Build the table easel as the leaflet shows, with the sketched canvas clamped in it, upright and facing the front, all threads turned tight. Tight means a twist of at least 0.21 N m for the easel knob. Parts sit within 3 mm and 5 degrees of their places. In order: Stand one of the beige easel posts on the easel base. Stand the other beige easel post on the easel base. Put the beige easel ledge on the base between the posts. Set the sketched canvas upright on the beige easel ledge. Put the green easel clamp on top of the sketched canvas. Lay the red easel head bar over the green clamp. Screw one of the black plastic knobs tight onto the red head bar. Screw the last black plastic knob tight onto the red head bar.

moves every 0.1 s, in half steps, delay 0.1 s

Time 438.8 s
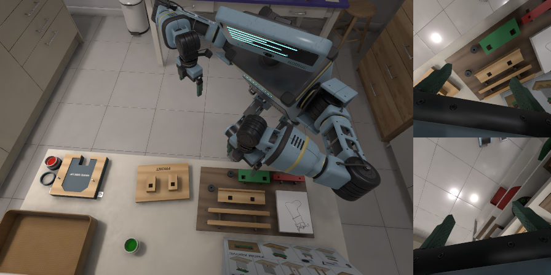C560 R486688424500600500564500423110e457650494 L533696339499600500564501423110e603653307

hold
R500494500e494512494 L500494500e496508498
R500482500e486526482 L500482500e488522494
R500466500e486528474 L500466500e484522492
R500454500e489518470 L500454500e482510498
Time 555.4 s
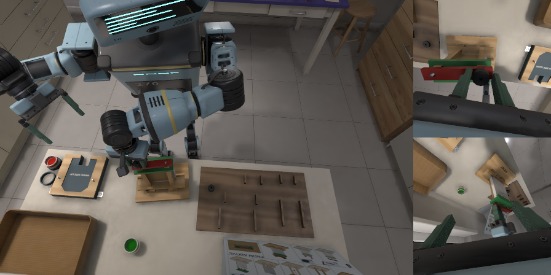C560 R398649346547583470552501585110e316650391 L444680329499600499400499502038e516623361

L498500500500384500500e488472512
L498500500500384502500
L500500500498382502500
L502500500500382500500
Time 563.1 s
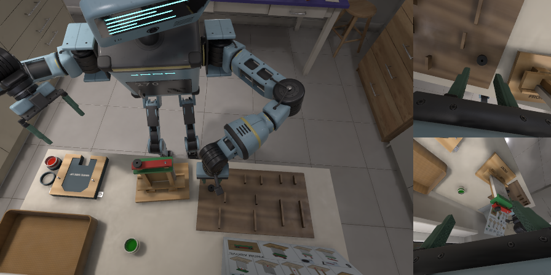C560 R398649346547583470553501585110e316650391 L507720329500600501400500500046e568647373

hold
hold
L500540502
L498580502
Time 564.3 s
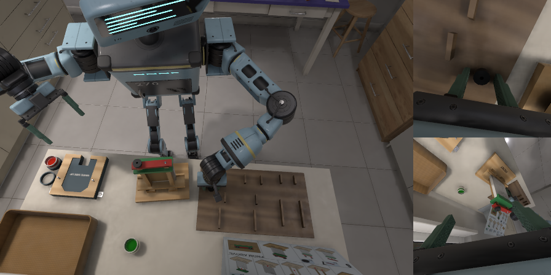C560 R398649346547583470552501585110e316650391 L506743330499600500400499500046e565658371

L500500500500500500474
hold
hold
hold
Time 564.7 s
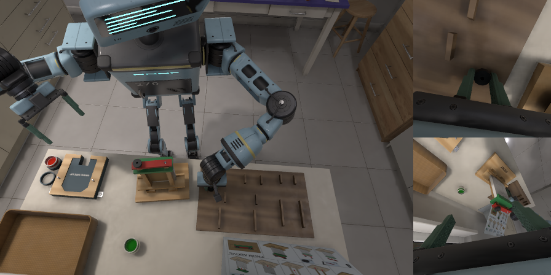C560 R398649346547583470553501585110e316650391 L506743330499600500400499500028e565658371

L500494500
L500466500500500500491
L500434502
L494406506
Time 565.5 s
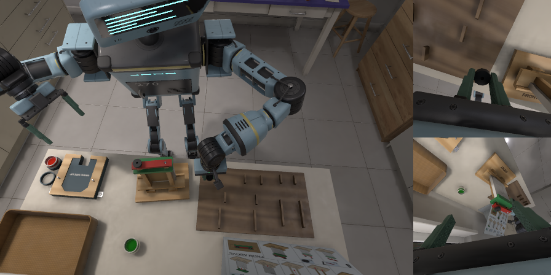C560 R398649346547583470553500585110e316650390 L504715333499600499401499487028e568646374

L475390528502410500500
L475394528502402500500
L473394529500402500500e484434510
L471392529500404500500e478428512
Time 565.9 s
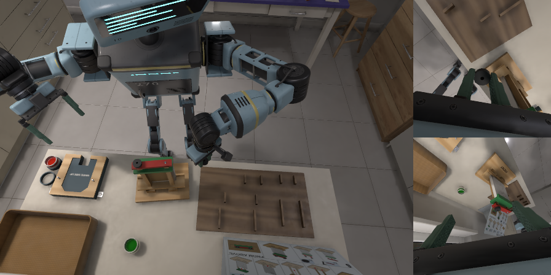C560 R398649346547583470552501585110e316650391 L498688340499600500438499421028e566629377

L467392527502414500500e472432511
L458400519502442500500e462440503
L450414507500470500500e456448497
L448456491500488500500
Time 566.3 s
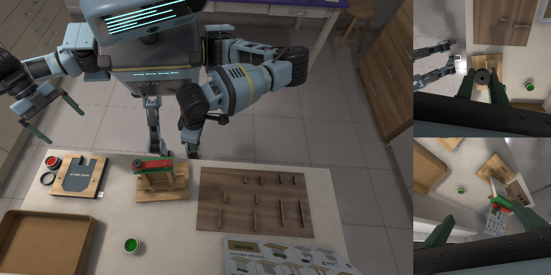C560 R398649346547583470553501585110e316650391 L489666344500600500479500402028e559615378

L452494479
L470508481
hold
hold
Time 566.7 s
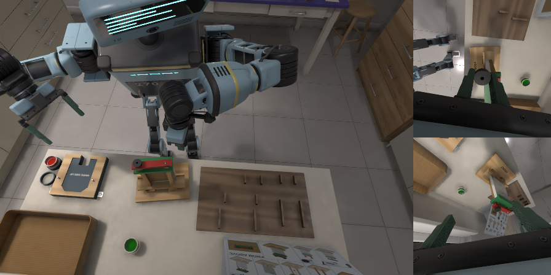C560 R398650346547583470553500585110e316650391 L482666341500600500480500402028e552614374

hold
L472506483500484500500
L441514463500470500500
L427520455500464498500
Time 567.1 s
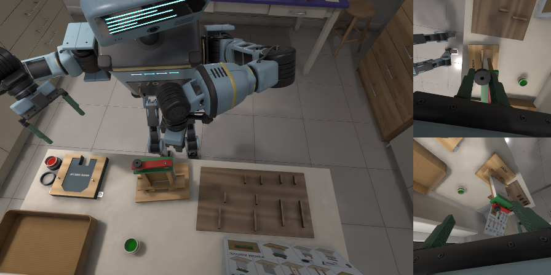C560 R398649346547583470553501585110e316650391 L476667337499600500491500400028e546614371

L433520459498466500500
L451520471498478500500
L474522485
L490514492
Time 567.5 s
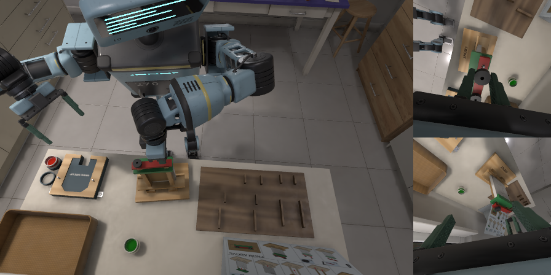C560 R398649346547583470553501585110e316650391 L466671331500600500508500400028e535615367

hold
hold
L500500502
hold
L502504500
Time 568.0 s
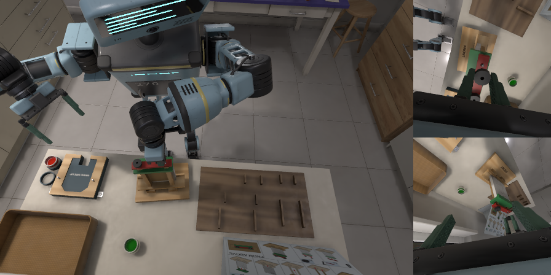C560 R398649346547583470552501585110e316650391 L465672331500600500508500400028e534616366

L504508502
L506510502500500502500
L506510502
L506510500
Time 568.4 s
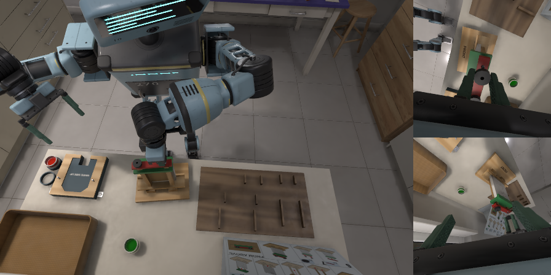C560 R398649346547583470553501585110e316650391 L465674331499600500508500400028e535616366

L504510500
L504510500
L502512500
L500512500
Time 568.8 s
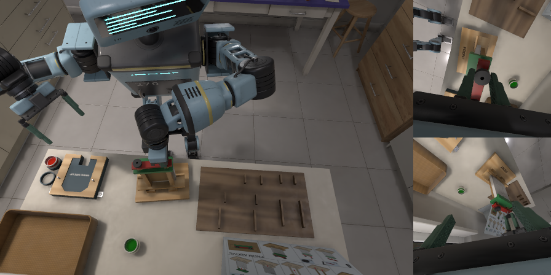C560 R398649346547583470553501585110e316650391 L467676331499600500508500400028e536618366

L500512500
L500512500
L500512500
L500510500
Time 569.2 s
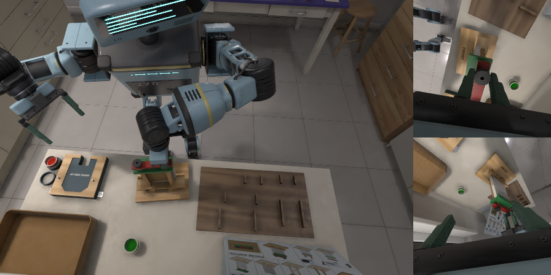C560 R398649346547583470553501585110e316650391 L467678331499600500508500400028e536619365

L500500500
hold
hold
hold
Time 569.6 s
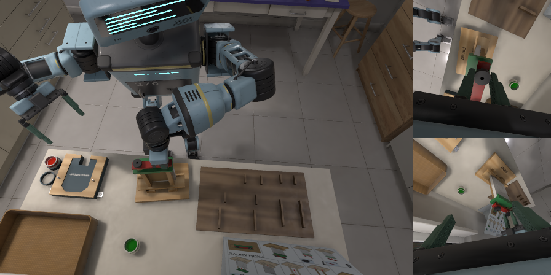C560 R398649346547583470553501585110e316650391 L467679331499600500508500400028e536619365

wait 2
L500500500500548500500
L500500500500598500500
L500500500500616500500
L500500500500618500500
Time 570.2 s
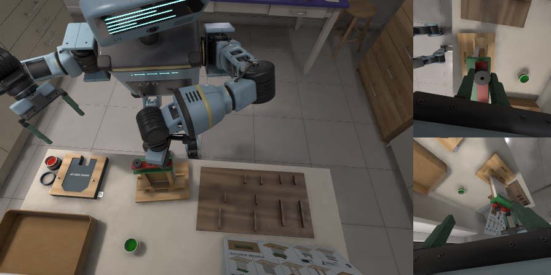C560 R398649346547583470553501585110e316650391 L467678331499600500473500404028e537621365

L500502500500618500500
L500502498500618500500e502518494
L500502498500620500500
L498502500498620502500
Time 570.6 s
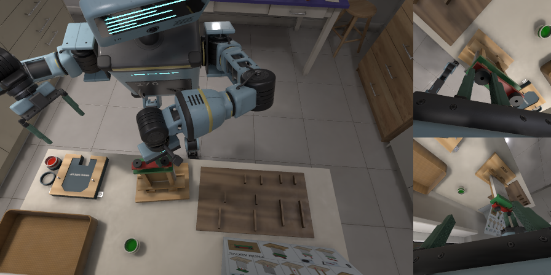C560 R398649346547583470553501585110e316650391 L467678331500600500409500459028e537626363

L498502500498618502500
L498502500500618500500
L498502500500618500500e502516496
L498502500500620500500
